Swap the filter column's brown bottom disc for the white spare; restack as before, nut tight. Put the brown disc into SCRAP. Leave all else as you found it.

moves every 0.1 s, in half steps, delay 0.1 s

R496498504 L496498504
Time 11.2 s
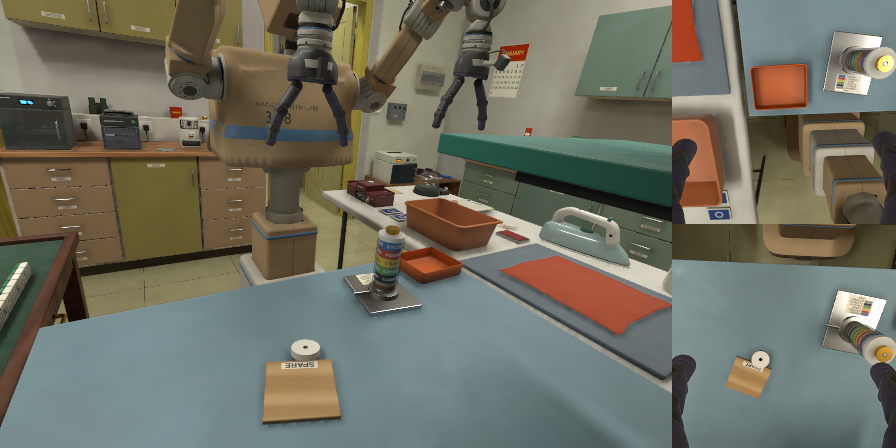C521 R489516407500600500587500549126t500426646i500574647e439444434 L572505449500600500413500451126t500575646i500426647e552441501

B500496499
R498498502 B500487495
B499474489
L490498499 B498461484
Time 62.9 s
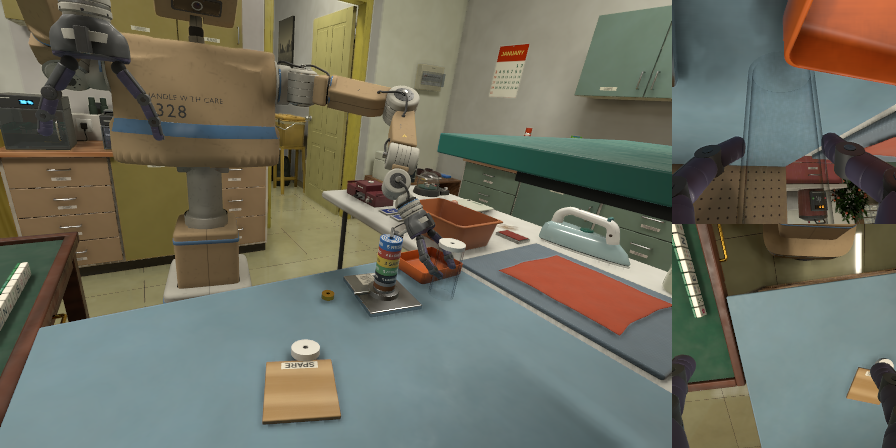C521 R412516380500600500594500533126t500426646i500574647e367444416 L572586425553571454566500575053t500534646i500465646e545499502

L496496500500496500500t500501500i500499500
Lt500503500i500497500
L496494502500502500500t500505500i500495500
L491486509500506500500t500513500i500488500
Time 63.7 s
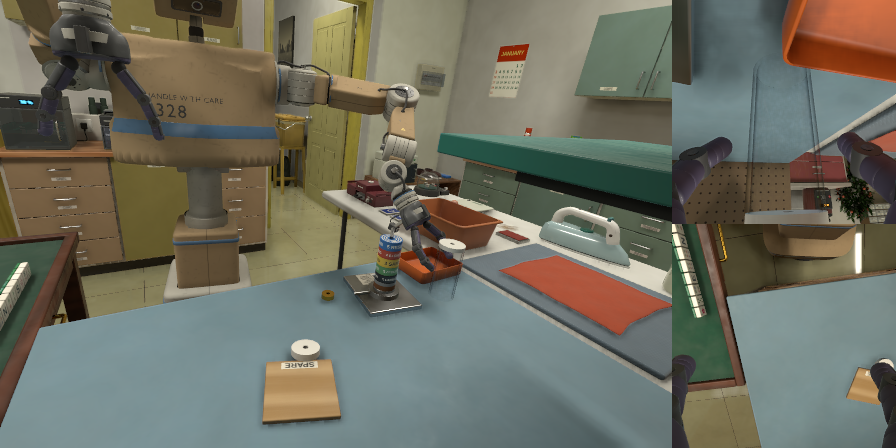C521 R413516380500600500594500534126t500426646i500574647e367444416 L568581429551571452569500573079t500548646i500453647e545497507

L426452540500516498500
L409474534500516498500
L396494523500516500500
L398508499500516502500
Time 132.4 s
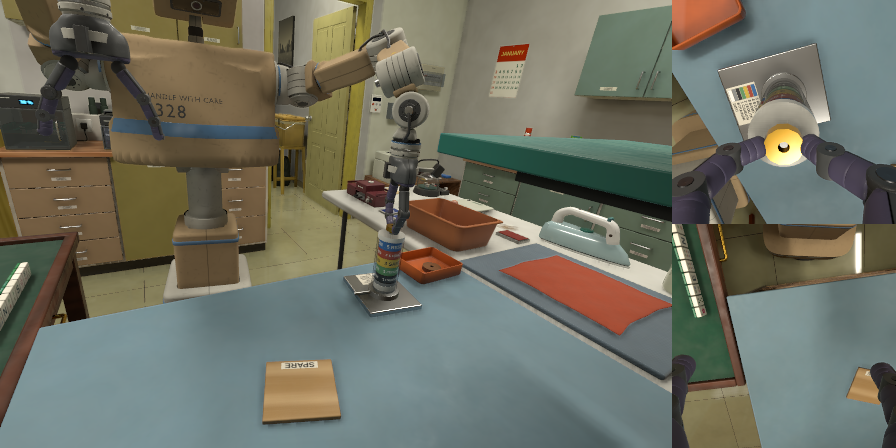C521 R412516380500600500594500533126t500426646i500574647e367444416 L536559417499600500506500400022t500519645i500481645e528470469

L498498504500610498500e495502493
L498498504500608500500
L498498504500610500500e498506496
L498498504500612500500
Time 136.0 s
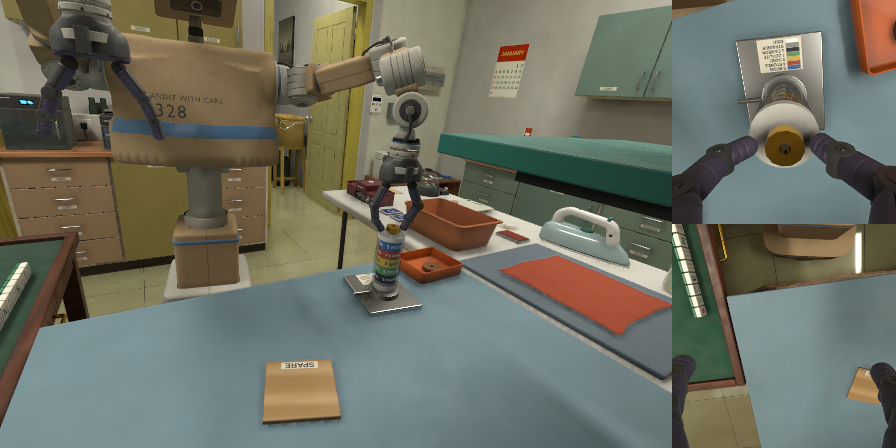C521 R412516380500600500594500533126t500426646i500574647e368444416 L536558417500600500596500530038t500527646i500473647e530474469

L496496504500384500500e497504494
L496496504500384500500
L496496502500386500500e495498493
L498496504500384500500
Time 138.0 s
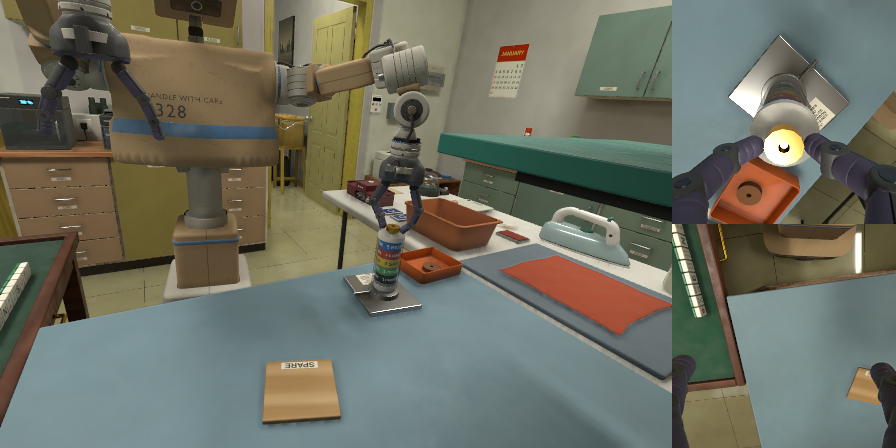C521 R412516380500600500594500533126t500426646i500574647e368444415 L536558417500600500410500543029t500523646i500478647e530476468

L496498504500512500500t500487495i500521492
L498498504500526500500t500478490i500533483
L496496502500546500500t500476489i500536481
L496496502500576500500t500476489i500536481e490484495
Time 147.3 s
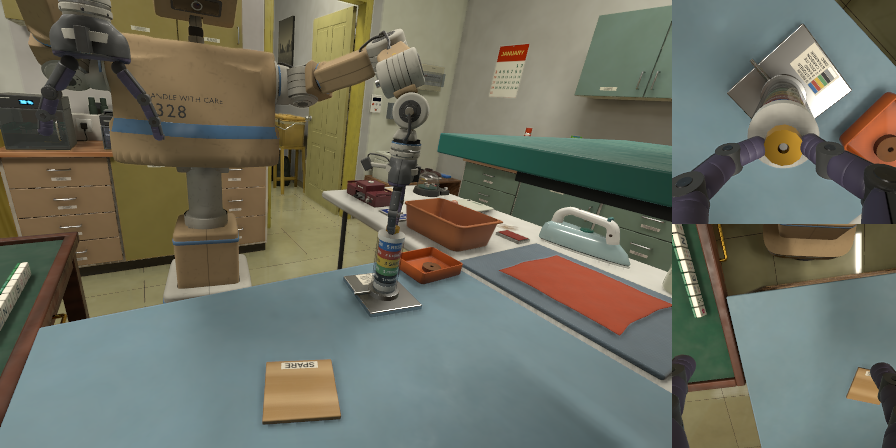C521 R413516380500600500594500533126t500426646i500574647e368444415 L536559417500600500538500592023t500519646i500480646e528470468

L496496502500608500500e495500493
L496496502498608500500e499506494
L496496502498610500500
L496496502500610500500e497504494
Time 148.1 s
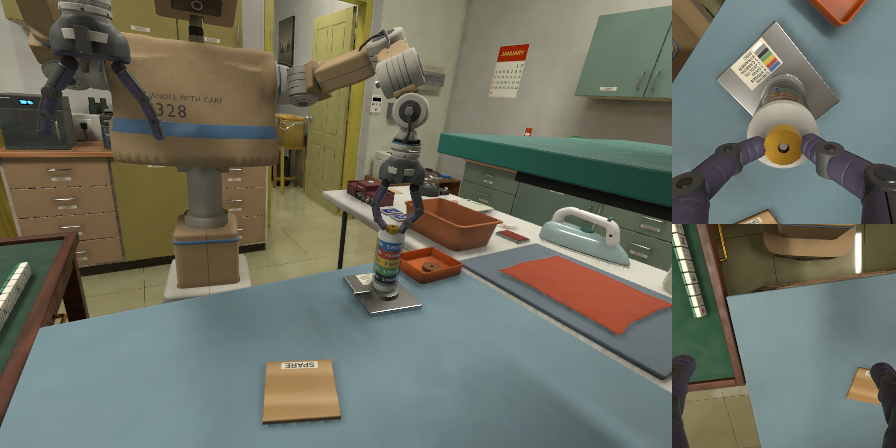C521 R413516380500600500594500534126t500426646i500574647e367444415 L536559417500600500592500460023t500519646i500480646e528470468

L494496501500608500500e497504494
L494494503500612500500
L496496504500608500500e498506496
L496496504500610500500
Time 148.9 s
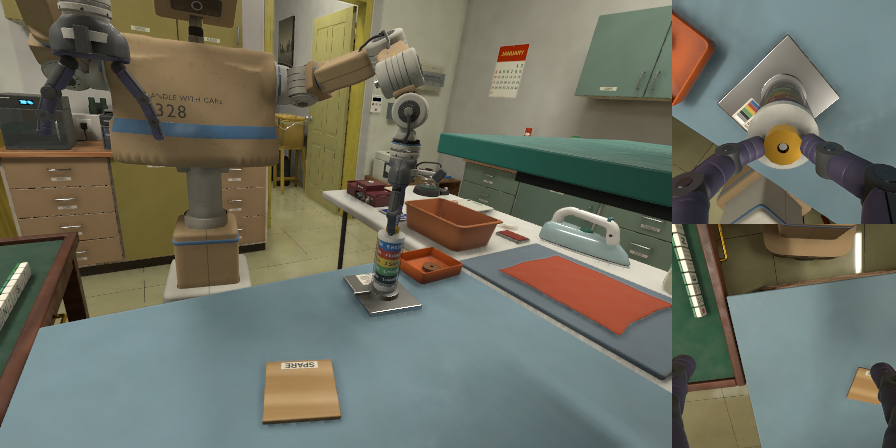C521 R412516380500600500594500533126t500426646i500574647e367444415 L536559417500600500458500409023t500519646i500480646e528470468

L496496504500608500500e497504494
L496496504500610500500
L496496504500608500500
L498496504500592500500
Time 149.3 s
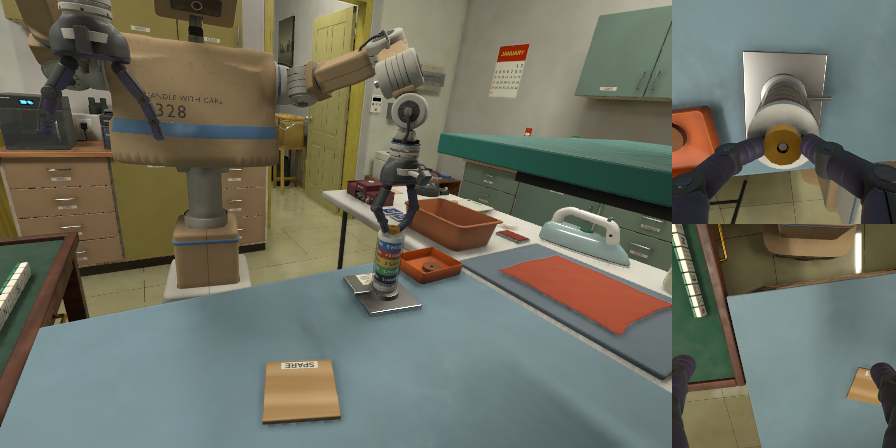C521 R412516380500600500594500533126t500426646i500574647e367444415 L536559417500600500406500466023t500519646i500480646e528470468

L498496504500570500500
L498496502500540500500
L498496502500516500500
hold
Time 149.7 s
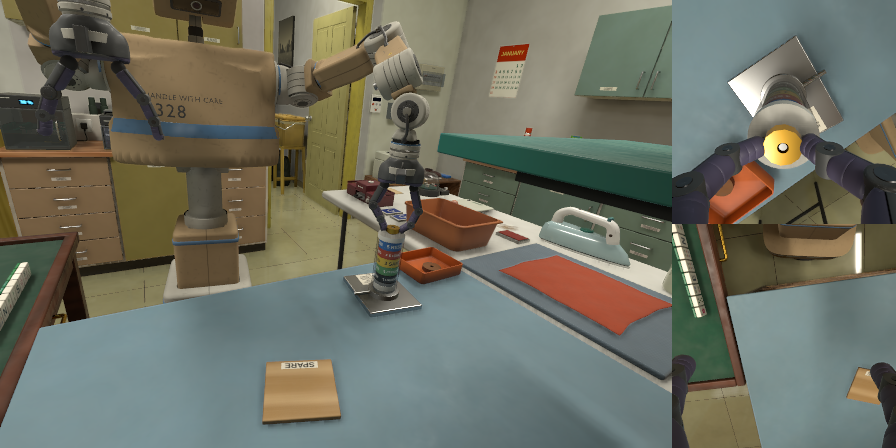C521 R412516380500600500594500533126t500426646i500574647e367444415 L536559417500600500402500518023t500519646i500480646e527467468

hold
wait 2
L498496502500498500500t500487495i500519493
L498496502500494500500t500499500i500501500
L496496504500484500500t500502500i500498500
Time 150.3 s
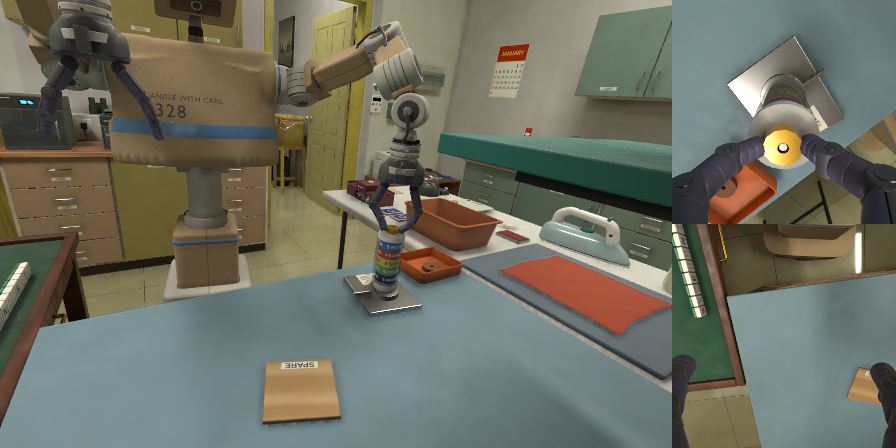C521 R412516380500600500594500533126t500426646i500574647e368444415 L536559417500600500402500519023t500519646i500480646e526468468

L496496504500474500500t500504500i500496500
L496496502500454500500t500506500i500495500
L496496502500432498500t500506500i500494500
L498496502500408498500i500497500
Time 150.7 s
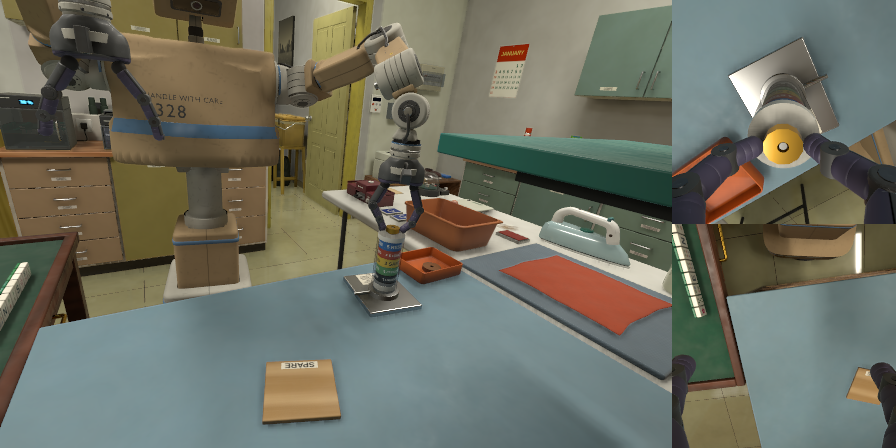C521 R413516380500600500594500533126t500426646i500574647e368444415 L536559417500600500400500505029t500523646i500477646e527468468

L498496502500394500500
L498498504500386500500
L496498504500386500500
L496496502500386500500
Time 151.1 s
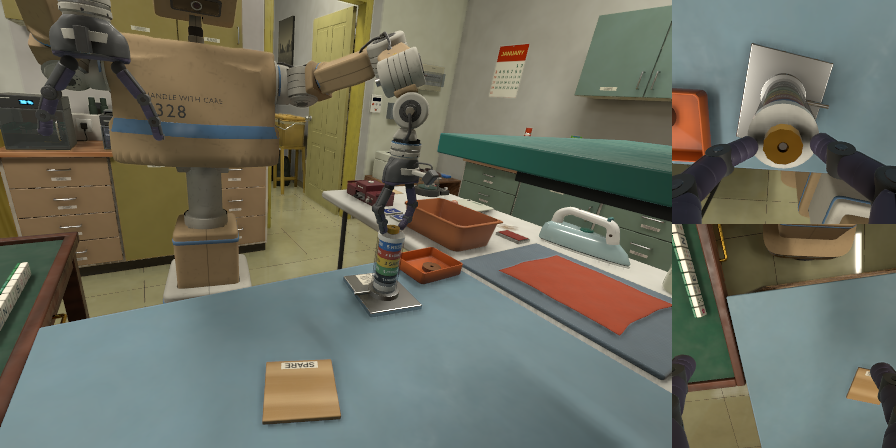C521 R412516380500600500594500533126t500426646i500574647e368444415 L536559417500600500426500432038t500528646i500473646e529472468

L496496504500384500500e497508492
L498496504500384498500
L496496502500386498500e495504491
L496498502500386500500e495502491
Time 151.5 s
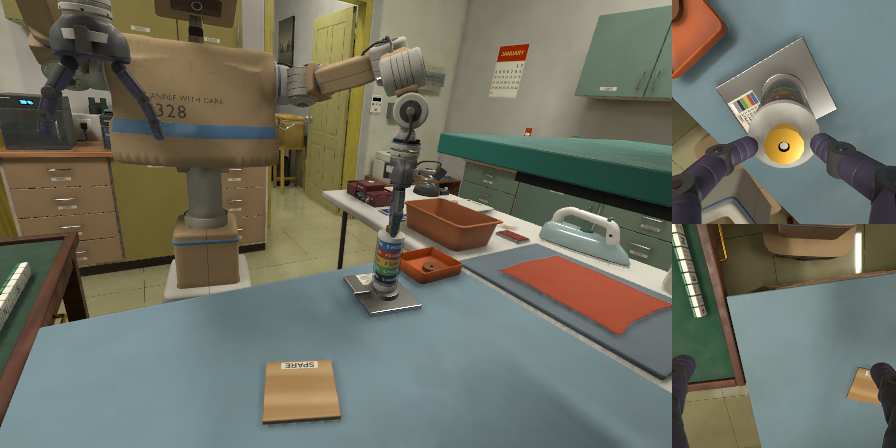C521 R412516380500600500594500533126t500426646i500574647e368444415 L536559417500600500500500400038t500528646i500473646e529474469

L496496502500384500500
L498496504500384500500e495500493
L498498504500384500500
L496496502500384500500e495500493
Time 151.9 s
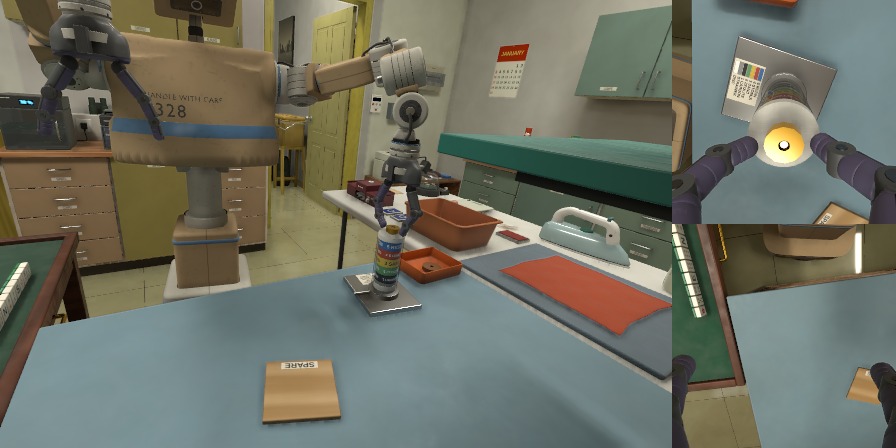C521 R412516380500600500594500533126t500426646i500574647e368444415 L536559417500600500573500432038t500528646i500473646e529474469

L496496502500386500500
L496496502500386500500e495500493
L498498504500384500500e495498493
L498496504500382500500
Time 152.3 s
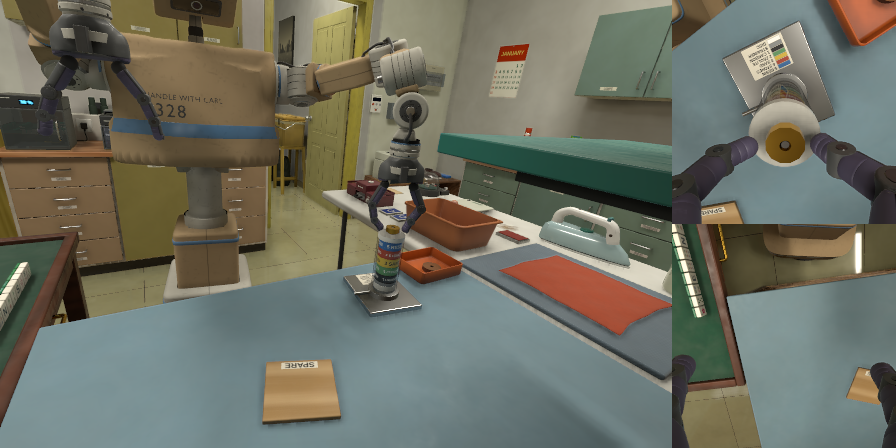C521 R412516380500600500594500533126t500426646i500574647e368444415 L536559417500600500600500508038t500528646i500473646e529474468

L498496504500384500500e495498493
L498498504500386500500
L496496502500386500500e495500493
L496496502500384500500
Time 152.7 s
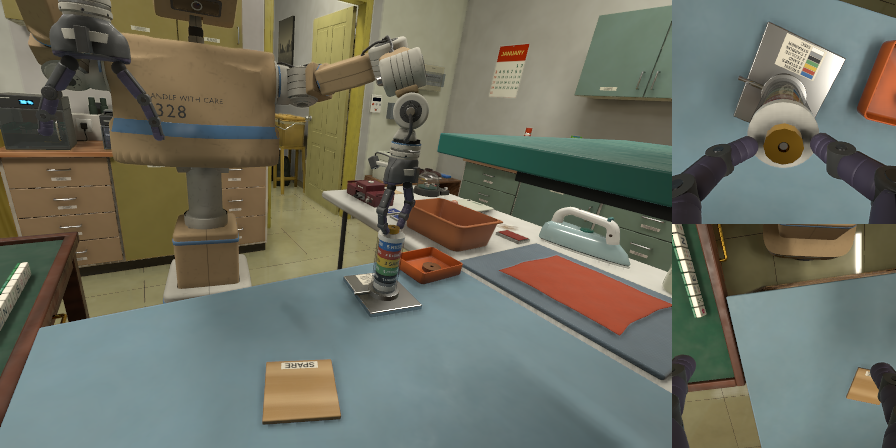C521 R412516380500600500594500533126t500426646i500574647e368444415 L536559417500600500561500580038t500528646i500473646e529474469

L496496502500382500500e495498493
L498498504500386500500
L496496504500386500500e497502494
L496498504500386500500
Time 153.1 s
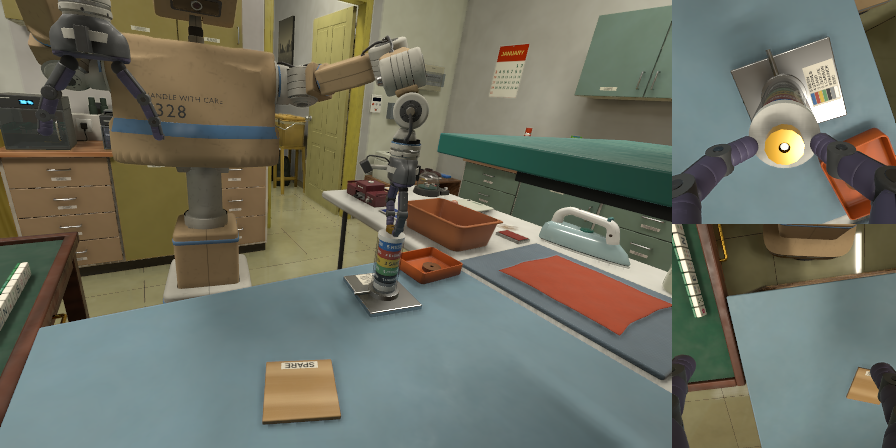C521 R412516380500600500594500533126t500426646i500574647e368444415 L536559417500600500481500598038t500528646i500473646e529474469

L496496502500388500500e495500493
L498498502500402500500
L498494502500424498500
L498496504500458498500
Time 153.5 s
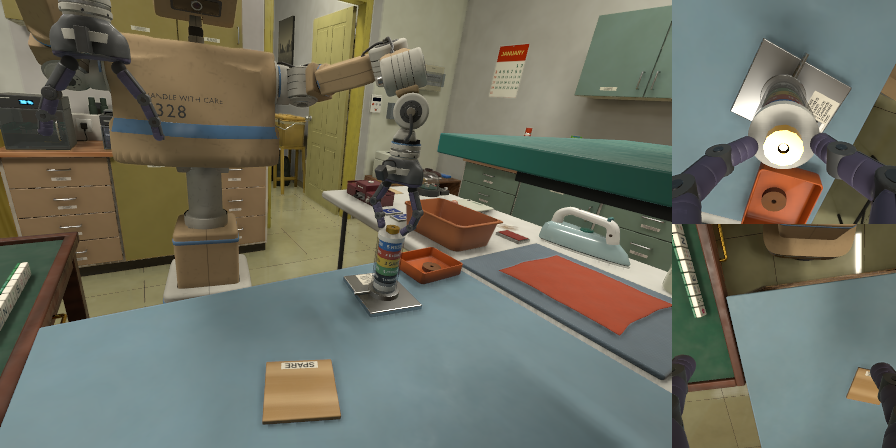C521 R412516380500600500594500533126t500426646i500574647e368444415 L536559417500600500417500556038t500528646i500473646e529475468

L496496504500486500500
L496498504
hold
Lt500495500i500504500
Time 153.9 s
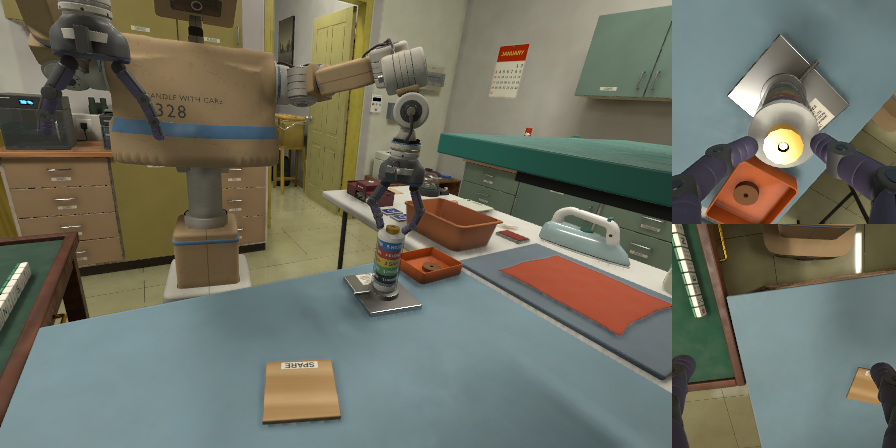C521 R412516380500600500594500533126t500426646i500574647e368444415 L536559417500600500408500540038t500528646i500473646e530475469

L496496502500502500500
L498496502500504500500t500495500
L498496502500506500500t500495500i500504500
L498496504500506500500t500495500i500504500
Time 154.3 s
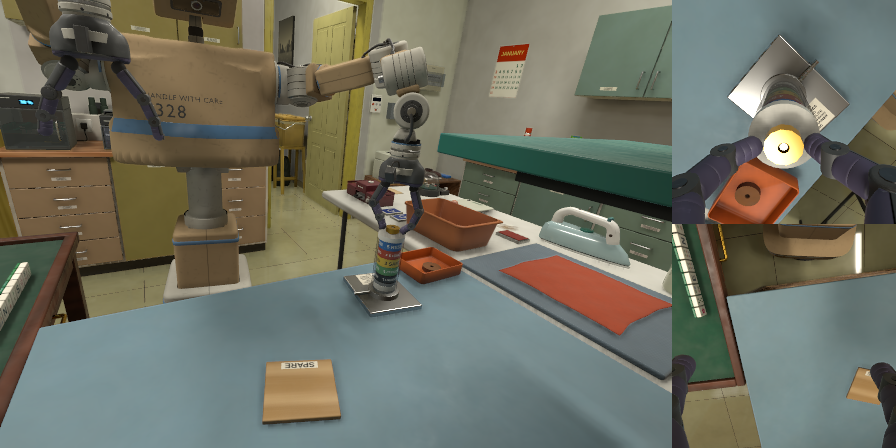C521 R412516380500600500594500533126t500426646i500574647e368444415 L536559417500600500409500542030t500523646i500477646e529475468

L496496504498506500500t500501500
L498498502498510500500t500499499i500500501
L498498502500528500500t500489496i500514495
L496498502500548498500t500479492i500527488
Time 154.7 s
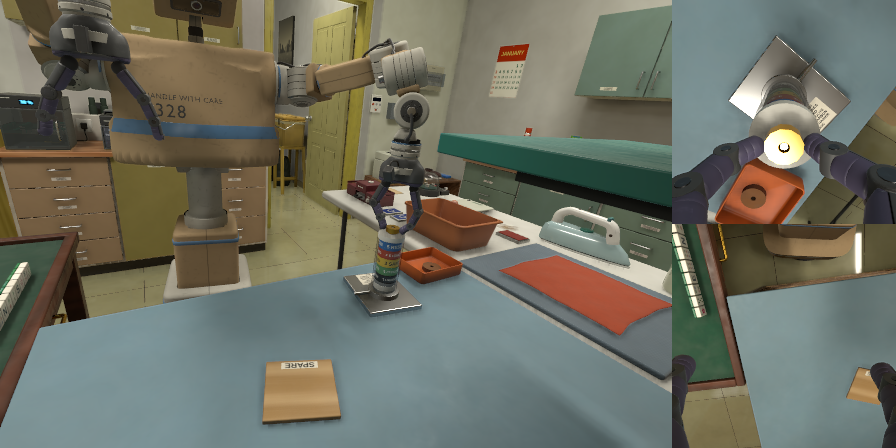C521 R412516380500600500594500533126t500426646i500574647e368444415 L536559417499600500412500548028t500522646i500478647e530475469

L496496502500576498500t500473488i500535481
L496496502500598500500i500534482e489482493
L498496502500606500500i500534482
L498494502500608500500
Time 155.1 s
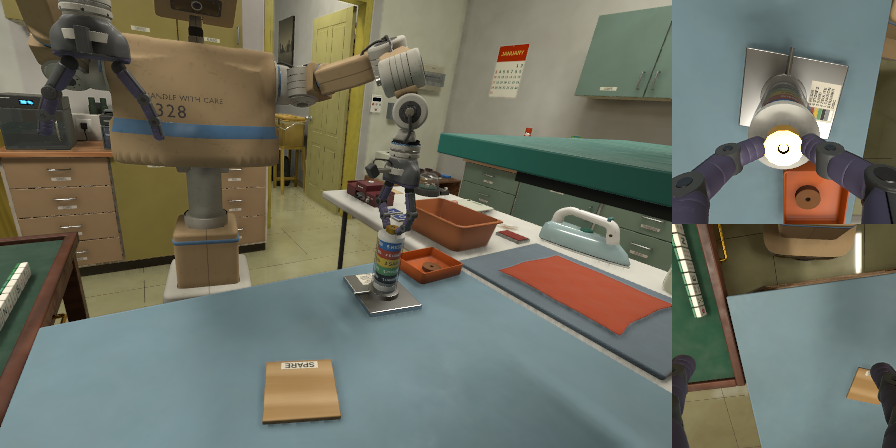C521 R412516380500600500594500533126t500426646i500574647e368444415 L536559417500600500453500589023t500519645i500480645e529473468

L496494502500610500500
L496496502500608500500
L496496502500610500500e497504494
L496494502500612500500
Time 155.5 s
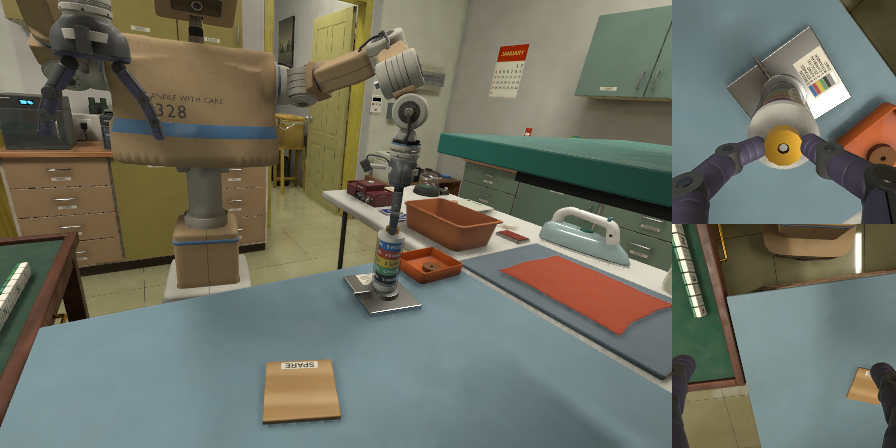C521 R413516380500600500594500533126t500426646i500574647e368444415 L536559417500600500520500598023t500519645i500480645e528470468

L496496502500610500500e498506496
L496496502500608500500
L496494502500608500500e496502496
L496494502500608500500
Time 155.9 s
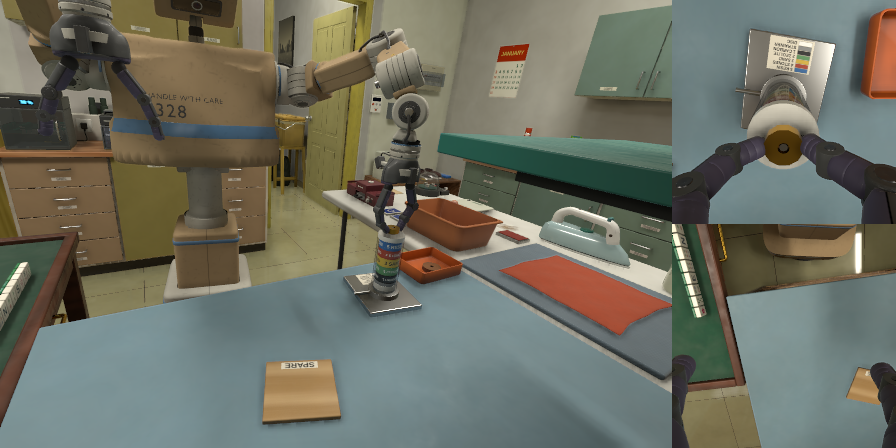C521 R413516380500600500594500534126t500426646i500574647e367444415 L536559417500600500589500545023t500519645i500480645e528470468

L496496502500610500500e497504494
L496494502500612500500
L496496502500610500500e497504494
L496496502500608500500
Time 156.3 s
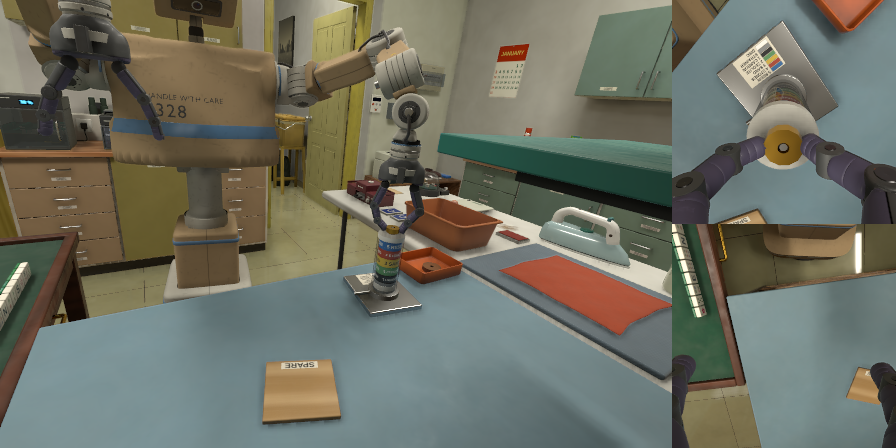C521 R413516380500600500594500533126t500426646i500574647e367444415 L536559417500600500595500468023t500519645i500480645e528470468

L496494502500608500500e499508494
L496494502500610500500
L496496502500610500500e498506496
L496496502500610500500
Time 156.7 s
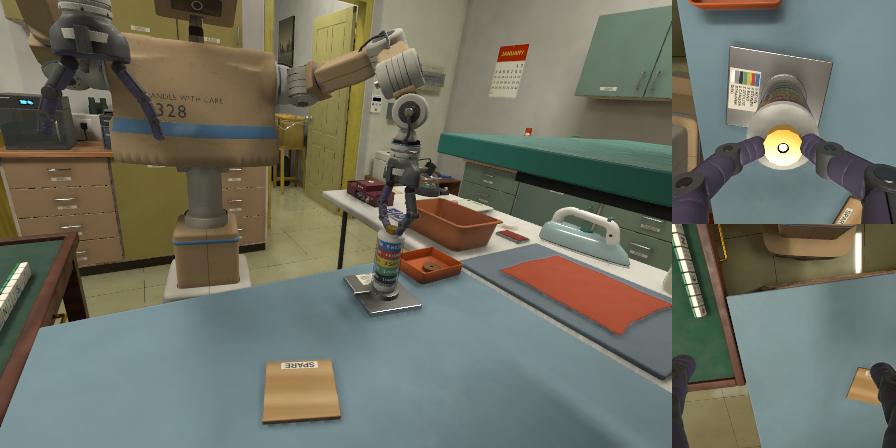C521 R413516380500600500594500533126t500426646i500574647e367444415 L536559417500600500544500410022t500519645i500480646e528470468

L496496504500610500500e497504494
L496494504500608500500e498506496
L496496504500610500500
L496496504500612500500e497504494
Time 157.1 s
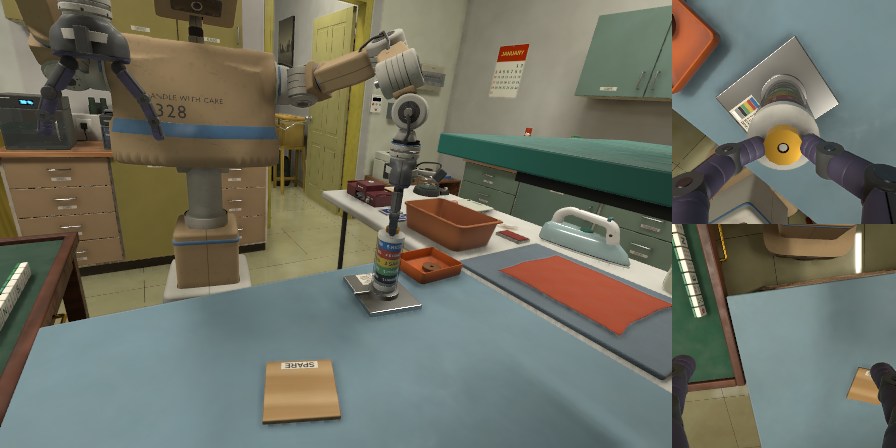C521 R413516380500600500594500533126t500426646i500574647e367444415 L536559417500600500468500405022t500519645i500480645e528470468

L496494504500612500500
L496496504500610500500e497506492
L496496502500608500500
L498494502500608500500
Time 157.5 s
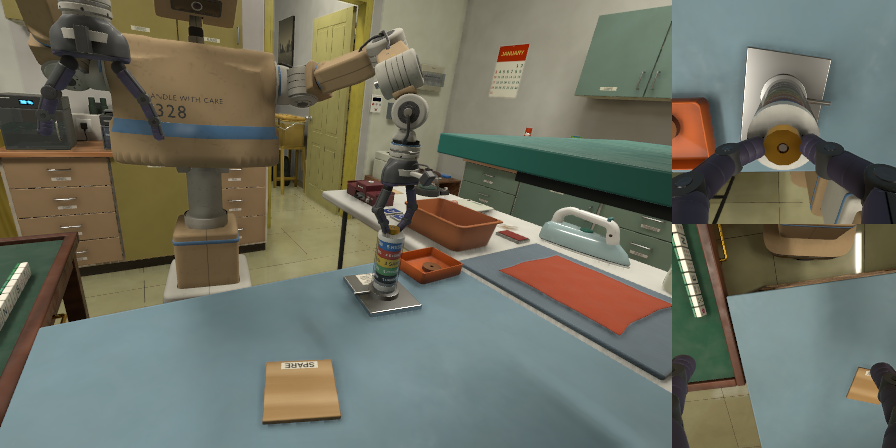C521 R412516380500600500594500533126t500426646i500574647e367444415 L536559417500600500410500457022t500519645i500480645e528470468

L498494504500592500500
L496496504500572500500
L498496502500542500500
hold
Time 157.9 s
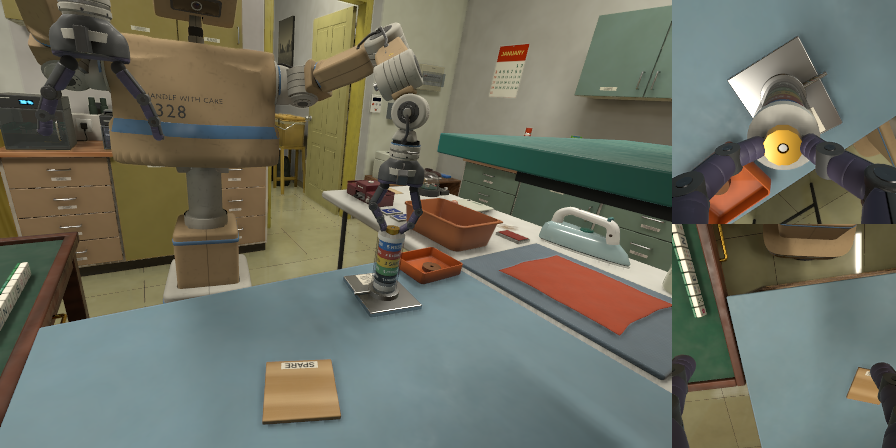C521 R412516380500600500594500533126t500426646i500574647e367444415 L536559417500600500401500516022t500519645i500480645e527468468

hold
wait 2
L498494502500498500500t500481492i500527489
L498494502500494500500t500493498i500510497
L496496502500486498500t500501500i500499500
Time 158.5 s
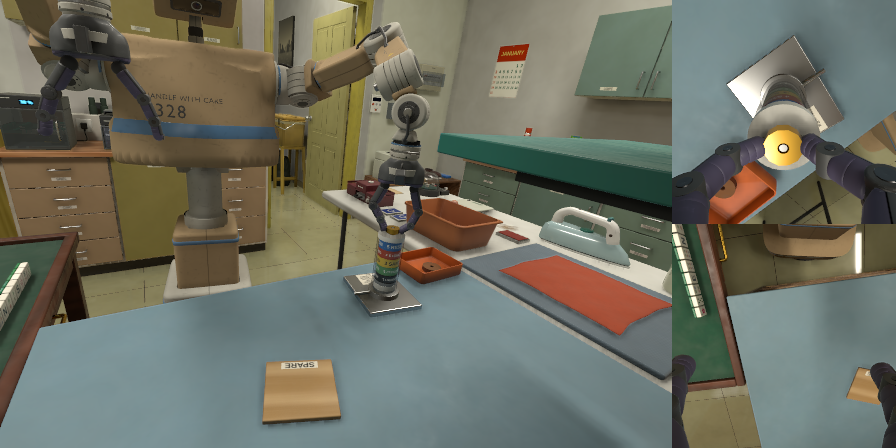C521 R412516380500600500594500533126t500426646i500574647e368444415 L536559417500600500402500519022t500519645i500480645e526468468

L498496504500474498500t500503500i500497500
L496496504500452500500t500505500i500495500
L496496502500432500500t500506500i500495500
L498496502500414500500t500505500i500495500
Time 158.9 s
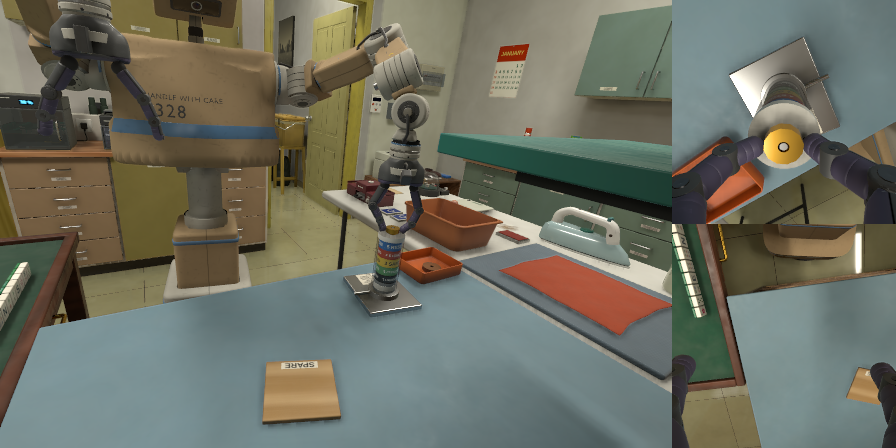C521 R412516380500600500594500533126t500426646i500574647e368444415 L536559417500600500400500498030t500523646i500477646e527469468

L498498504500400500500i500498500
L496498504500394500500
L496498502500392498500
L496496502500392498500
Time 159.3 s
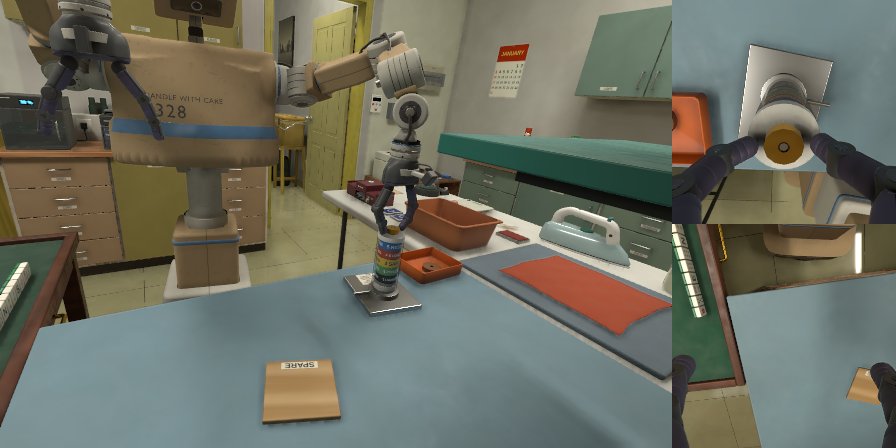C521 R412516380500600500594500533126t500426646i500574647e368444415 L536559417499600500423500436038t500528646i500473646e529472469

L496496504500392500500
L498496504500392500500e497504494
L498498504500396500500
L496496502500394500500e493500489
